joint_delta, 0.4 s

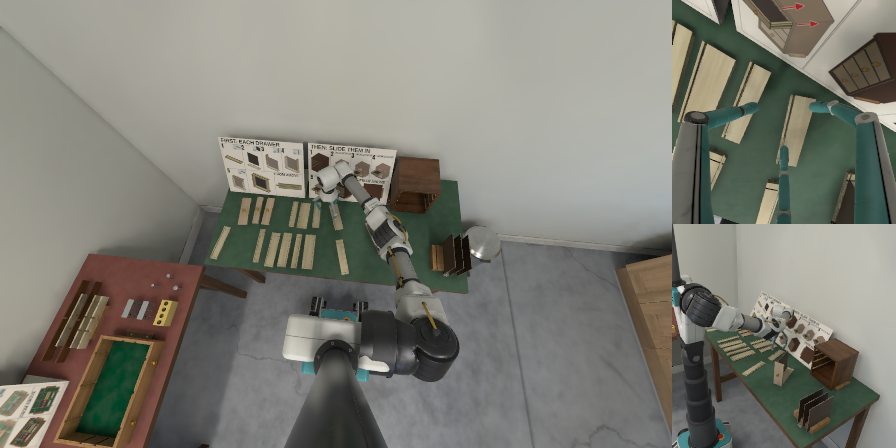R joints 58 -4 -59 41 -135 86 -52, 606 96 40, 0 0 -100, 1 -100 0, 86, tips 0 -50 200, 43 25 200, -42 25 199. Torso joints 480. Base. Camera 38 -16 1181, 39 6 -92, 12 -99 -1

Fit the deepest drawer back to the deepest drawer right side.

R496514501518504502499501t500500500i501500500m500500500 B500599503
